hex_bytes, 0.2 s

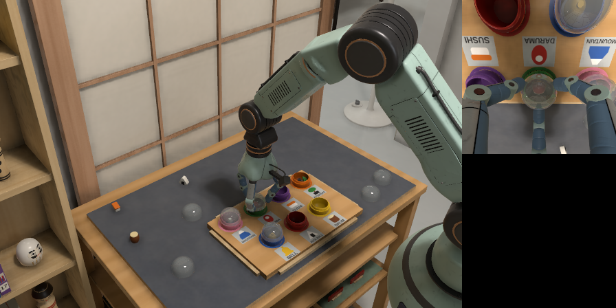R 64 800 921, 0 100 0, -98 0 -18, 44, tips 0 -29 146, 25 15 146, -27 16 146. Base. Camera 861, 0 58 81, 100 0 0

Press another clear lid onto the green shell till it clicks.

80080282E800800800CD18008A87987497977568B7796762800800800
